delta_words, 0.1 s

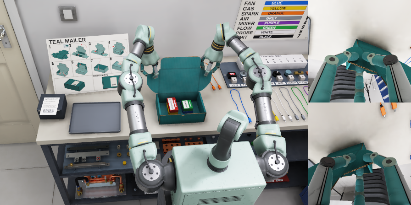R 310 973 1139, -18 98 -7, 68 7 -73, 20, tips 0 -19 146, 15 8 145, -16 9 145. L 35 976 1106, 18 98 -4, 47 -5 88, 12, tips 0 15 144, 11 -5 143, -12 -7 143. Base. Camera 1977, 3 73 69, 100 -4 0

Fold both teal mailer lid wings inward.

R left 2 tipnear 3 cw 11 tipright 2 open 6t500498501i503503501m497502502 L right 3 tipnear 3 ccw 11 tipleft 1 open 18t500507503i510493504m491495504 B500500500
